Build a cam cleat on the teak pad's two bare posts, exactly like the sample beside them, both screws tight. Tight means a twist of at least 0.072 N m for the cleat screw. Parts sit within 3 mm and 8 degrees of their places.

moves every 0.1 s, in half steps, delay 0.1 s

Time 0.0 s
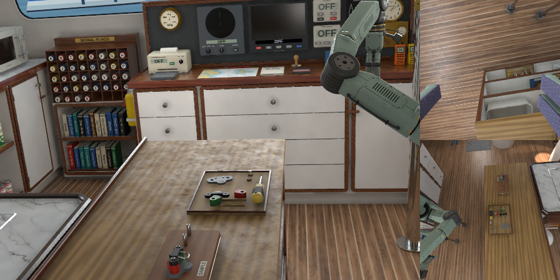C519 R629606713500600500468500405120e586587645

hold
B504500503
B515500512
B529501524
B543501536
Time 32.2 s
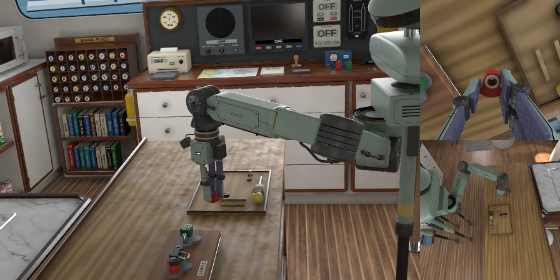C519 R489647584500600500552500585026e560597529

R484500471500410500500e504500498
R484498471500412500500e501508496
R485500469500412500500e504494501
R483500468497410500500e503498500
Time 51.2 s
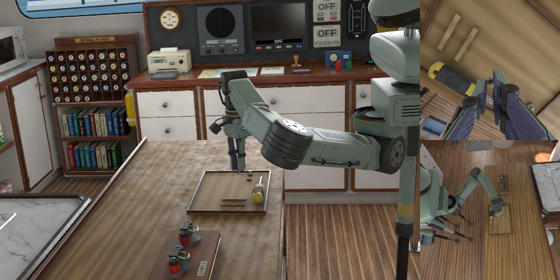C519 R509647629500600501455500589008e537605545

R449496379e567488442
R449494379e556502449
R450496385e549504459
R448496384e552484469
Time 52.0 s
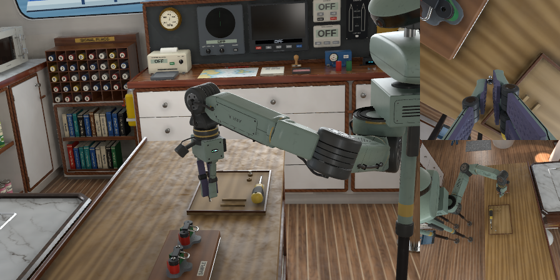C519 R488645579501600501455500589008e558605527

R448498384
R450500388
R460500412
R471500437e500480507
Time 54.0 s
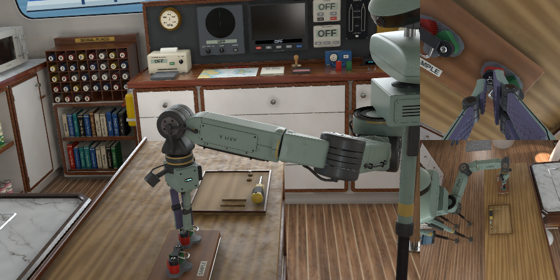C519 R474648546500600500455500589008e560605525

hold
R500496500
R499486502
R500476503
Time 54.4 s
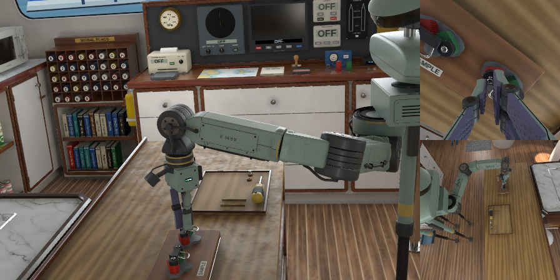C519 R474648546500600500455500589008e560605525

R502474501
R500484500
hold
hold
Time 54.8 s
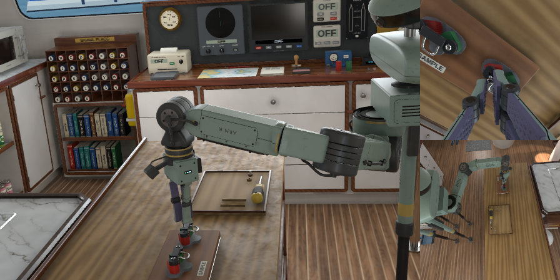C519 R474644546500600500455500589008e560603526

hold
R500508497
R501514496
R501516496
R501510498
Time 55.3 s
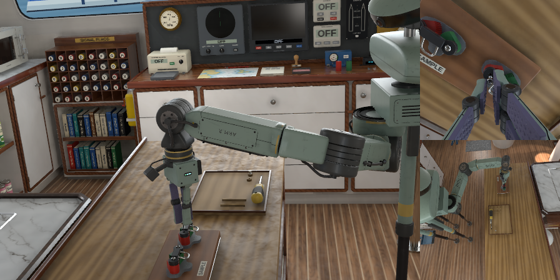C519 R474645546500600500455500589008e560604526

R500510500
R500512500501500498500
R500512500
R499510502
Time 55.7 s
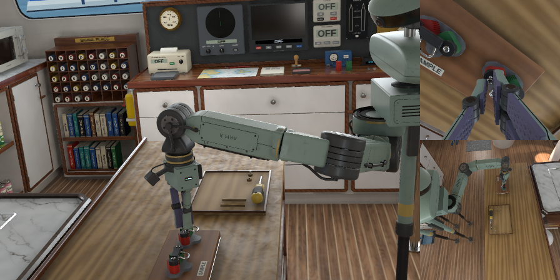C519 R474648545500600500455500589008e560605525

R502508501
R502504501
hold
hold
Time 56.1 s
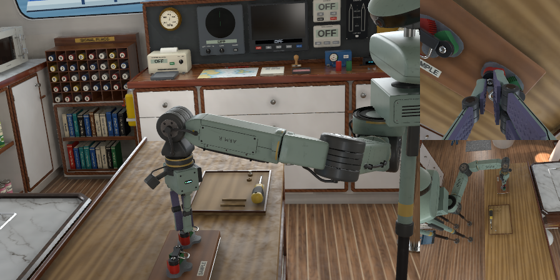C519 R474649546500600500455500589008e560606525

R501500498500500500511
hold
hold
hold
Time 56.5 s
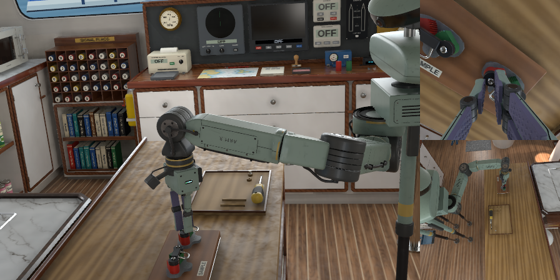C519 R475649545500600500455500589015e560606525

R499500502
hold
hold
hold
R502484504
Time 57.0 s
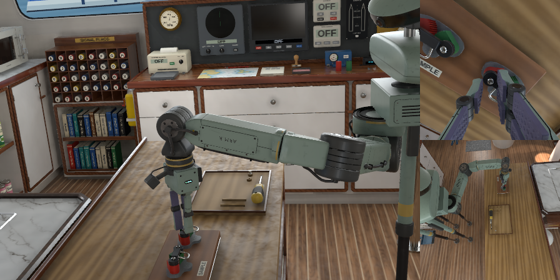C519 R474649545500600500455500589019e560606525

R505470514
R517464544500498500500
R529472575
R539488600500496500500
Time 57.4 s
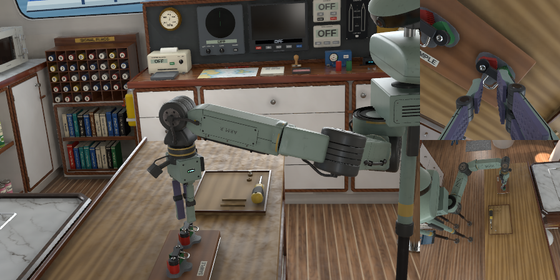C519 R477644552500600500454500589019e561603526

R546502614500492500500
R548510618500488500500
R550512622500488500500
R549512624503488500500
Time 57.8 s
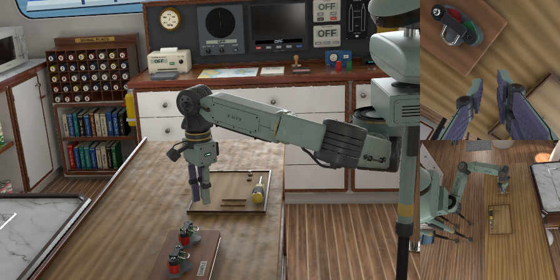C519 R486644575500600499449500586019e561599527

R547510620503486500500e474488523
R548510621501486498500e460498528
R548512621501486498500e447512533
R548512621501486498500e446502540
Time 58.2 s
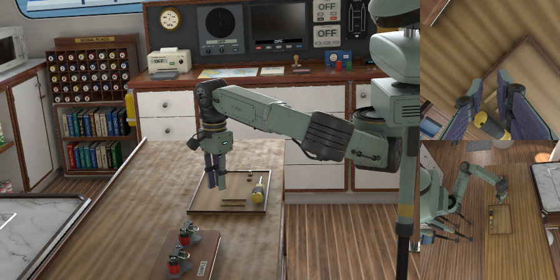C519 R496646601500600499441500581019e555596532

R548510621502486501500e440506548
R547510620502486501500e435510556
R547512620503488500500e438500566
R547510620501488498500e434504578
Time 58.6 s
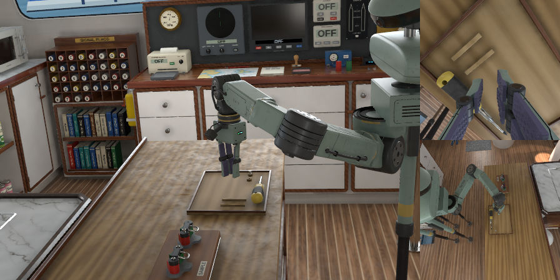C519 R505649626499600500433500574019e542597542

R548510618500488500500e434510585
R547512620502490501500e442502594
R546514614503494500500e448506596
R536520590e454526578
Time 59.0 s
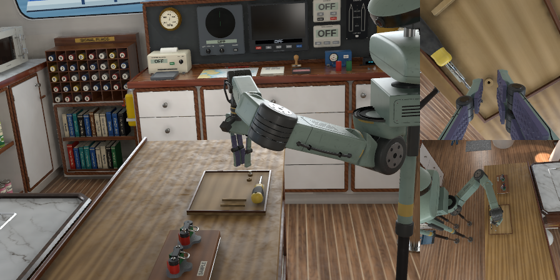C519 R515651652499600499428500569019e529597560

R526524563e466526557
R511518533e485512531
R505506511e496504509
R500500500502498501500
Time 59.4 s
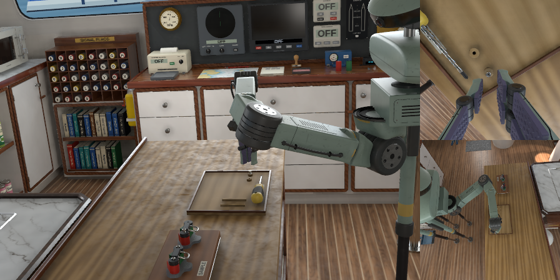C519 R519655663500600500427500569019e522601573

hold
R498500499500500500500
R500502500
R501518498
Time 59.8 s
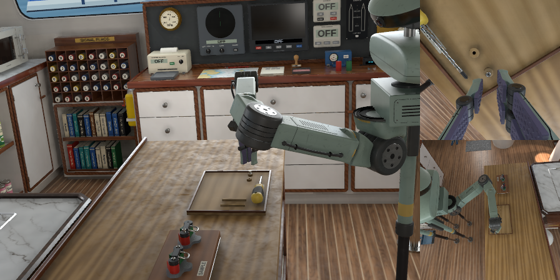C519 R520655663500600500427500568019e522601573

R502532497498502499500
R501532496
R501526498
hold
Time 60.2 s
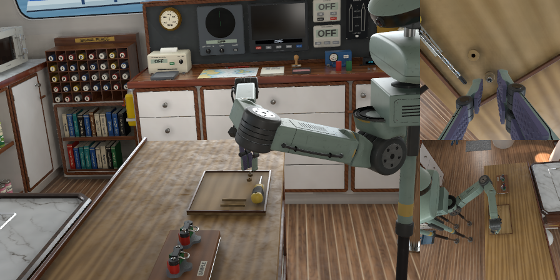C519 R520660663500600500428500569019e521603573

R500504500
hold
hold
R500500500500500500488
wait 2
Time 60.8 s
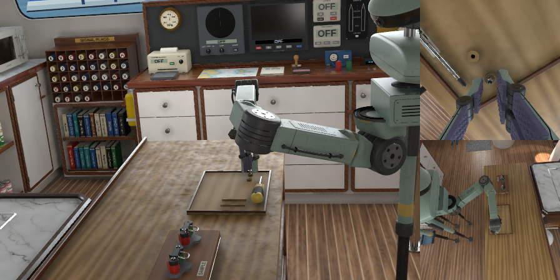C519 R520661663500600500428500569019e521604573

hold
R500500500500500500497
hold
hold
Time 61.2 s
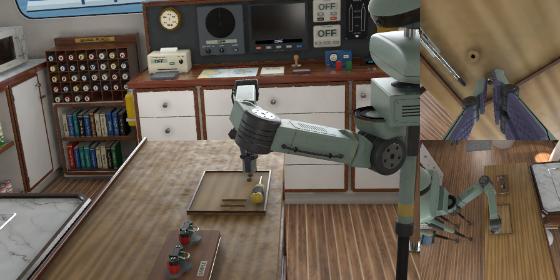C519 R520661663500600500428501569008e521604573

hold
R500490500
R498476499
R496454495
R493440483
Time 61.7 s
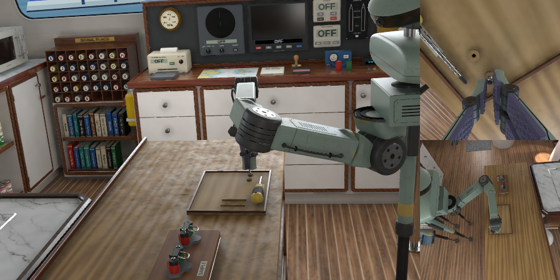C519 R520658662500600500428501569008e521603573

R476444448e521492454
R460460412
R451480390
R450490388
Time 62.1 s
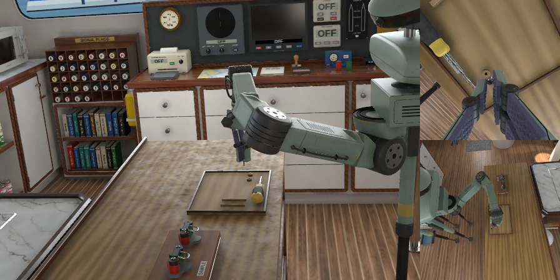C519 R514648649500600500427500569008e526600564

R448494384e543530413
R448496384e545530421
R447496383e560500427
R448494384e566482436
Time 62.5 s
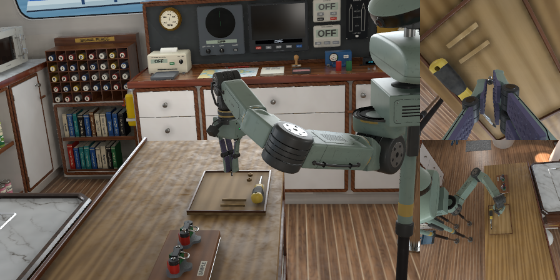C519 R504646625500600500428500569008e535606546

R448494384e557496445
R448496384500500500500
R449496387e546496464
R449494387e545482471
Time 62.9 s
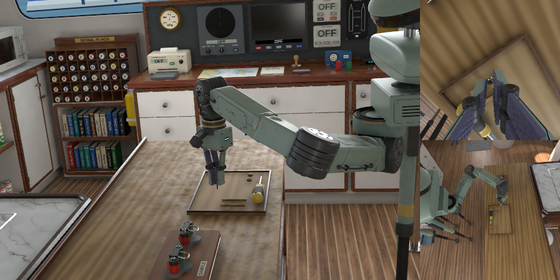C519 R493645600501600501428500569008e548606534

R449492387
R449494387
R449496387
R451496393
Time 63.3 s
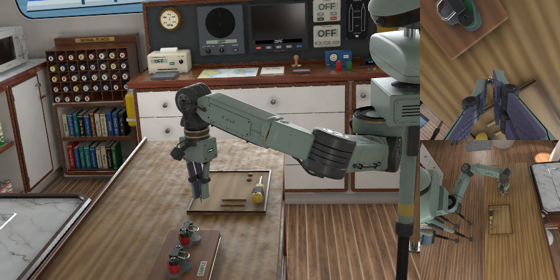C519 R483644576500600501428500569008e555604528

R460498415
R471502437
R485502467
hold
